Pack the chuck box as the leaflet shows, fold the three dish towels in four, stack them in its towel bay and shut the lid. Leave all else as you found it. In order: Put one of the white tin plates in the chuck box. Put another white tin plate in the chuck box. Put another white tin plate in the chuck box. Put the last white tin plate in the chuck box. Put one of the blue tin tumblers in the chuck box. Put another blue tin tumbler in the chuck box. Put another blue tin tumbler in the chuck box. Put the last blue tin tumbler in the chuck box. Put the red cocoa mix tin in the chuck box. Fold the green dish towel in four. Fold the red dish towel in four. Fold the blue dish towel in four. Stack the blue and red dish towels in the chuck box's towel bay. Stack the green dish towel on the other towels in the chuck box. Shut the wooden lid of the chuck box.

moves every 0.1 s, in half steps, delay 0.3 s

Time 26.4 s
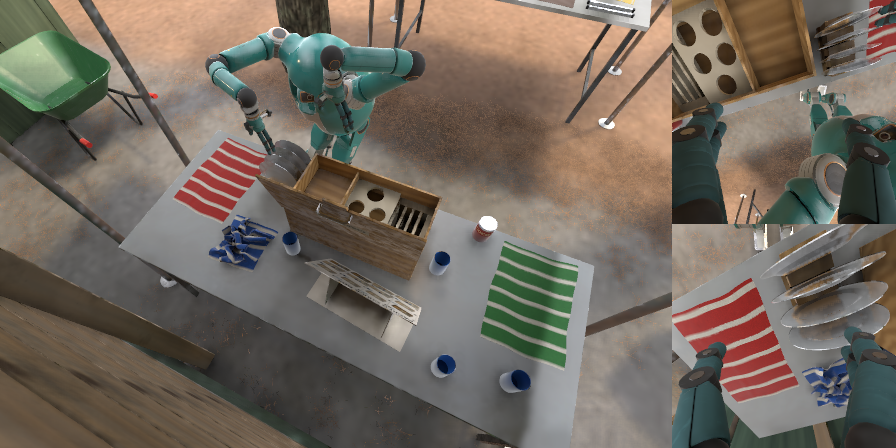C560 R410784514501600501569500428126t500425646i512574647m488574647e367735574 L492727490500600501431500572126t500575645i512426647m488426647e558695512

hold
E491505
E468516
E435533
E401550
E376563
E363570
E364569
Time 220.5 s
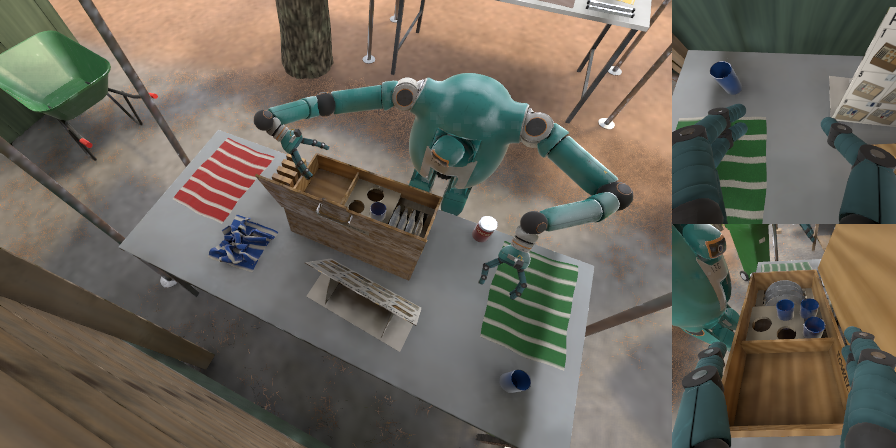C560 R475754460577552464458500409126t500425646i512574647m488574647e480749529 L625778342471575440410500544083t500551646i512451647m488450647e712738404

L545526415500476500500
L544526417498476499500
L545526415498476499500
L542524420500478500500
L526514451
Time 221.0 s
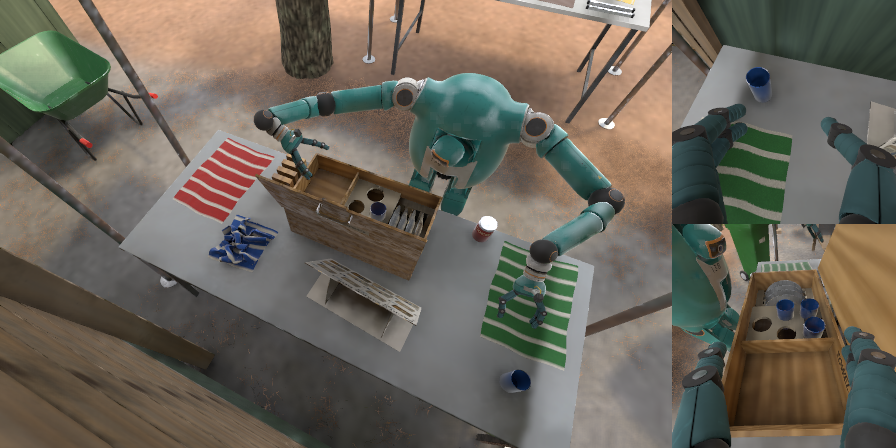C560 R475754460577552464458500409126t500425646i512574647m488574647e480749529 L637785319485575435403500523083t500551646i512451647m488450647e707742401

L509504484498496499500
hold
hold
R500504500 L499504502
R498520496504500498500e497514497 L500526500503500500500e502514494
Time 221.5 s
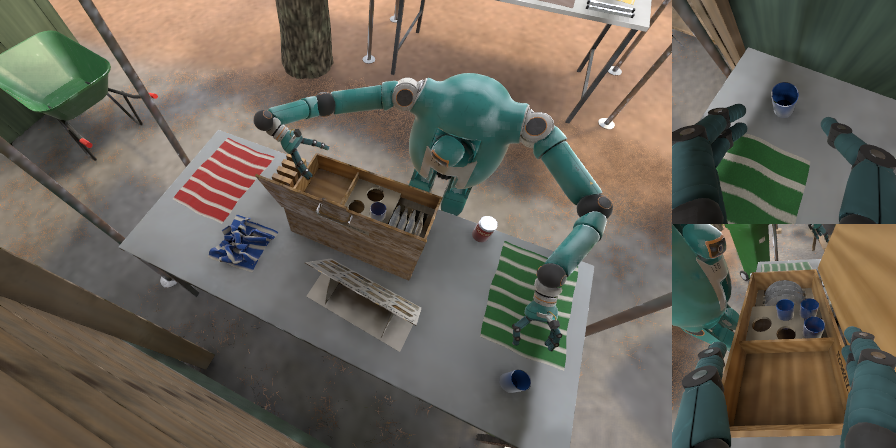C560 R475754460577552464458500409126t500425646i512574647m488574647e480749529 L646789303494575434400500509083t500551646i512451647m488450647e699745398

R498542496e492536494 L500552500504500498500e507534485
R498556496504500498500e491558495 L502568501e514550480
R498548499e492562501 L498548499e519550484
R500540503497500500500e493558502 L500530500e519546487
R502530504496498502500e495552503 L500520500496500502500e516542490
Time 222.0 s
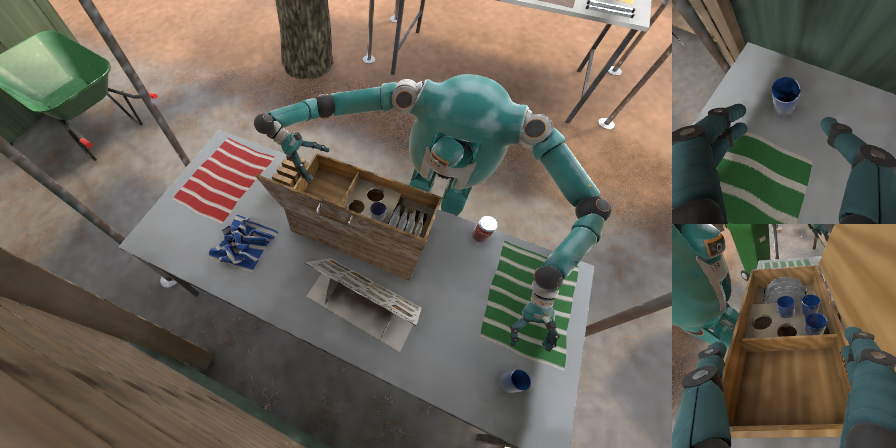C560 R474760460578552465458502409126t500425646i512574647m488574647e480753529 L646796304495576435400501509083t500551646i512451647m488450647e699749397

R502514504496498502500e493540502 L500504497496500502500e515534492
R503498503496500502500e495520503 L500488497496500502500e510518495
L498486499
hold
hold
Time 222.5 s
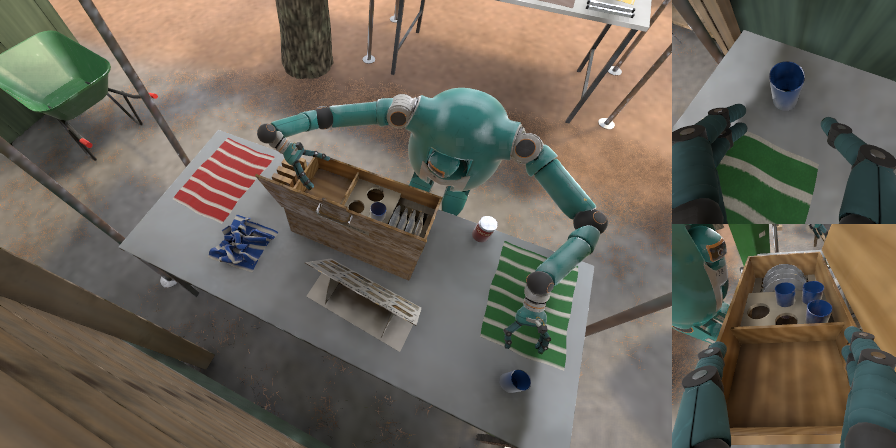C560 R474770460577553465458501409126t500425646i512574647m488574647e478768529 L646806304495575434400501508083t500551646i512451647m488450647e704761393

R498504499
L500506497
L500512487
L498520475
L497526469
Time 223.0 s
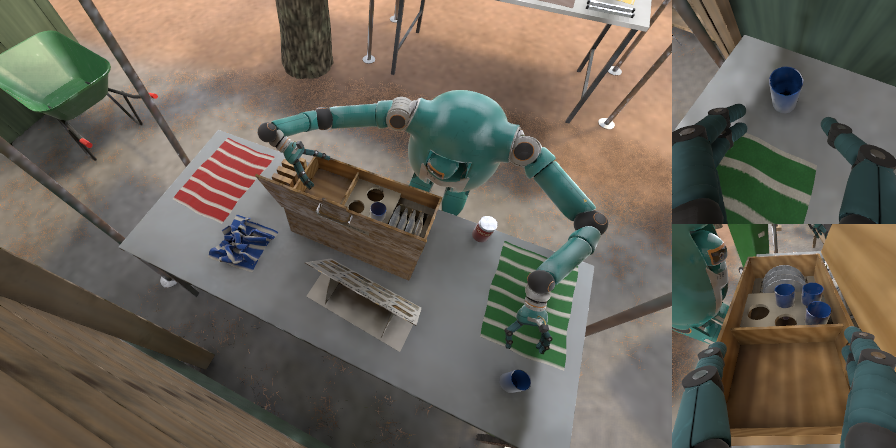C560 R475769460577552464458500409126t500425646i512574647m488574647e478768529 L645804303495574433400500509083t500551646i512451647m488450647e704762393

L496526468
L497524469
L497524469
L497526469
L497526469
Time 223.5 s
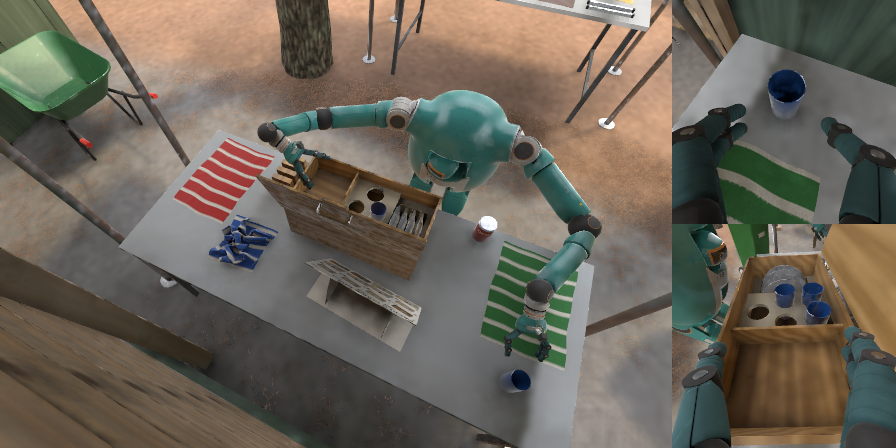C560 R474769460577552464458500409126t500425646i512574647m488574647e478768529 L645809297494574433400500509083t500551646i512451647m488450647e699765391

L496526471
L496526471
L498526472500500500500
L498526472
L498528472
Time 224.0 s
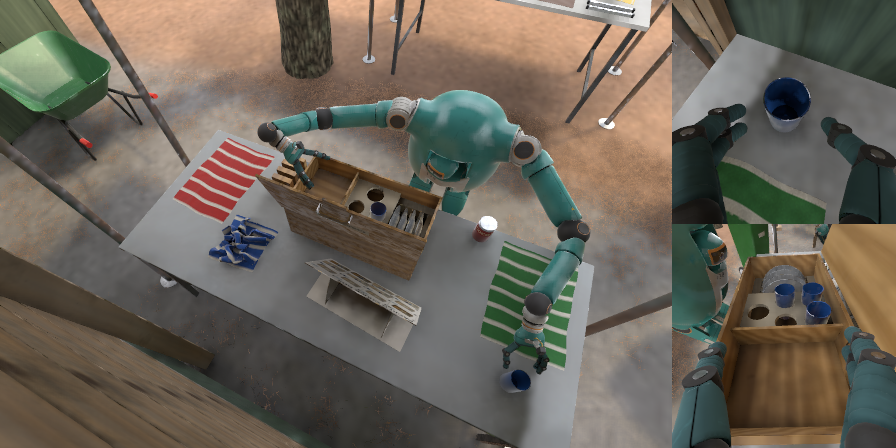C560 R475769460577552464458500409126t500425646i512574647m488574647e478768529 L644815289494574433400500509083t500551646i512451647m488450647e691768388

L498530475
L497518485
hold
hold
hold
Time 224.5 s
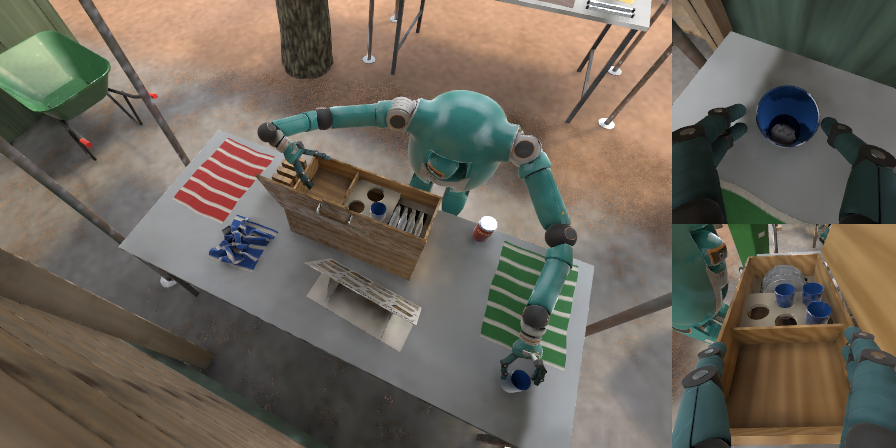C560 R475769460577552464458500409126t500425646i512574647m488574647e478768529 L643822281494575434400500509083t500551646i512451647m488450647e681771386

hold
hold
L503502500
hold
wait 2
Lt500493500i500505500m500505500
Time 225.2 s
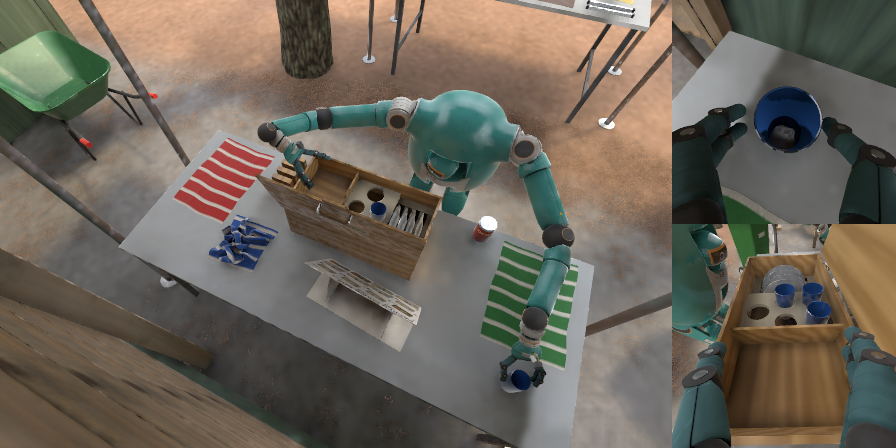C560 R474769460577552464458500409126t500425646i512574647m488574647e478768529 L643823280494574433400500509083t500551646i512451647m488450647e681772386

hold
Lm500505500
Lt500498500i500505500m500505500
Li500505500m500505500
Lt500505500i500505500m500505500
Li500505500m500505500
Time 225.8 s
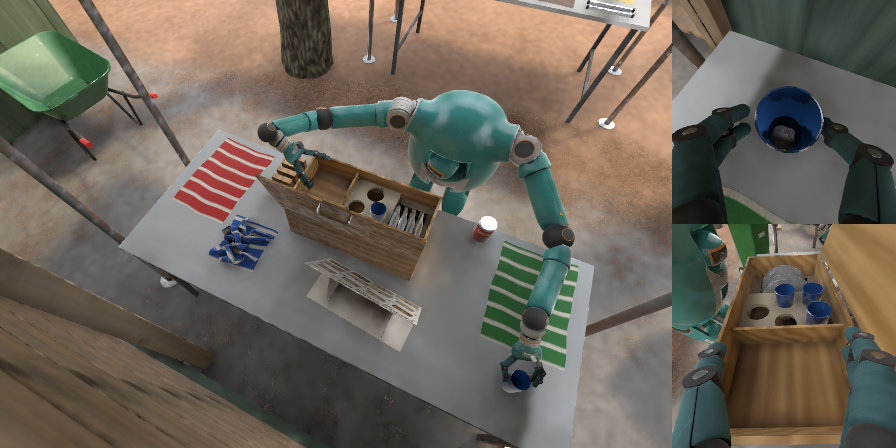C560 R474769460577552464458500409126t500425646i512574647m488574647e478769529 L643823280494574433400500509072t500544646i512455647m488455647e681772386

Li500505500m500505500
Li500505500m500505500
Li500505500m500505500
Li500505500m500505500
Li500505500m500505500
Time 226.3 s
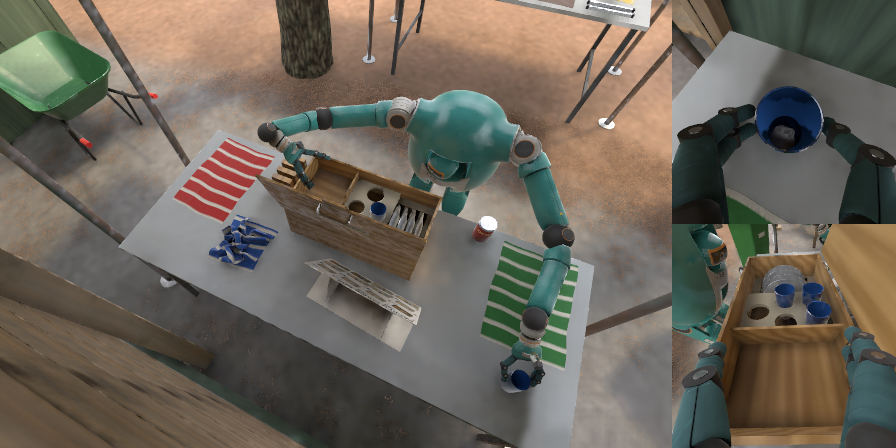C560 R474769460577552464458500409126t500425646i512574647m488574647e478769529 L643823280494574433400500509070t500549646i512462647m488462647e681772386

Li500505500m500505500
Li500505500m500505500
Li500506500m500505500
Li500506500m500505500
Li500506500m500505500
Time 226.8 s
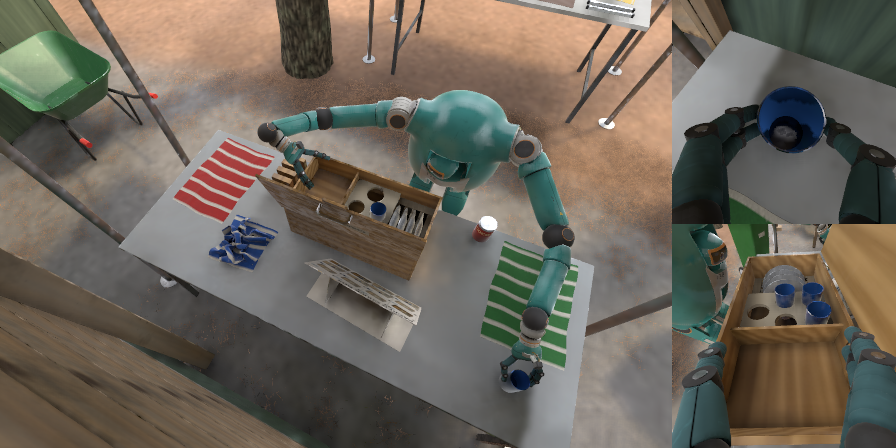C560 R475769460577552464458500409126t500425646i512574647m488574647e478769529 L643823280494574433400500509063t500549646i512468647m488468647e681772386

Li500500499m500505500
Lt500494500i500503499m500502499
Lt500486499i500507498m500506498
Lt500479499i500513497m500511497
Lt500479498i500515496m500514496
Li500516496m500515496
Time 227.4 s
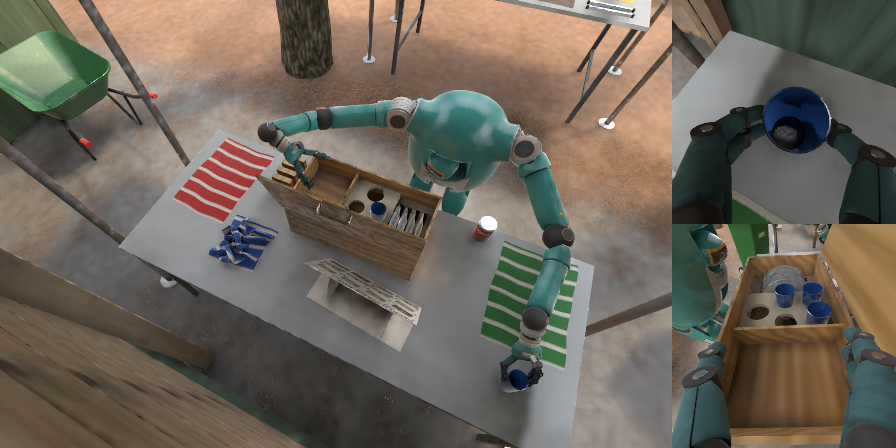C560 R474769460577552464458500409126t500425646i512574647m488574647e478769529 L643823280494574433400500509059t500549646i512473647m488473647e681772386

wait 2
L500486500
L499472502
L498462506
L498460514500502500500
L495456530500506500500
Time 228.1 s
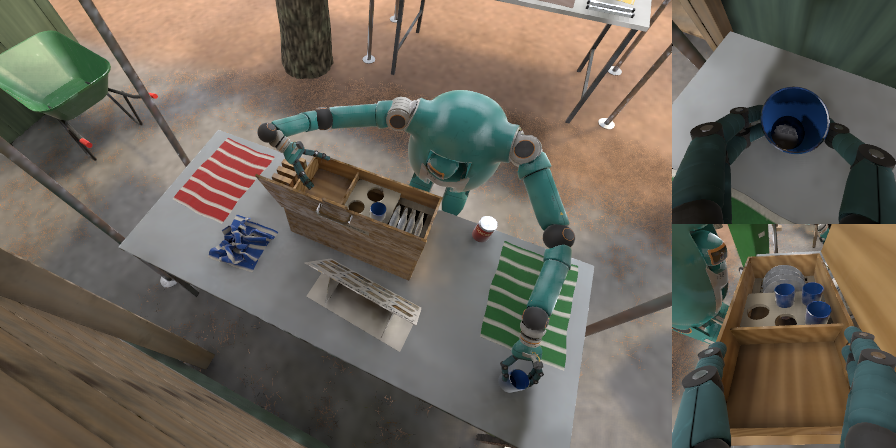C560 R474769460577552464458500409126t500425646i512574647m488574647e478769529 L643821280494574433400500509056t500547645i512473647m488473647e681771386

L493456549500508500500
L491456563502512501500
L489458572502514501500
L486458575500514500500
L485458576500514500500
